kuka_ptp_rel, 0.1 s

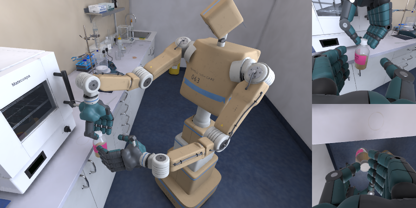R joints 69 8 46 17 -109 156, 704 -127 146, 3 5 -100, -77 -63 -6, 21, tips 0 -24 178, 43 23 183, 14 23 183, -14 23 183, -43 23 183. L joints 32 3 68 79 -62 14, 669 -46 95, 37 -91 -18, -93 -37 0, 103, tips 0 66 181, 43 -63 184, 14 -63 184, -14 -63 184, -43 -63 184. Torso joints 579. Camera 846 474 726, -52 -63 -58, -79 62 4

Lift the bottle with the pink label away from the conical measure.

R: PTP_REL {A1 1.42, A2 -0.32, A3 -2.32, A4 -0.82, A5 -0.16, A6 2.04}
R: GRIP(6.0)
R: SET_thumb({thumb_x 0.0, thumb_y -1.2, thumb_z 1.5})
L: GRIP(103.5)
